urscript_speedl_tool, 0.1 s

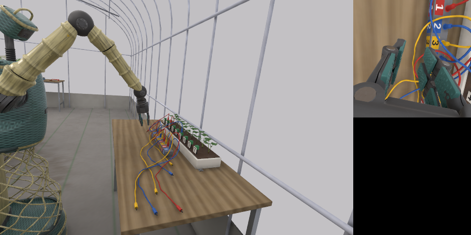R -194 351 1276, 15 95 26, 98 -18 10, 33. Base. Camera 498, 2 23 97, 100 -10 0

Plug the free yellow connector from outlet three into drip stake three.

speedl(in_tool([0.024, 0.005, 0.126, 0.37, -0.41, -0.41]), a=5)
rq_move(177)
set_base([0.000, 0.000, 0.00])
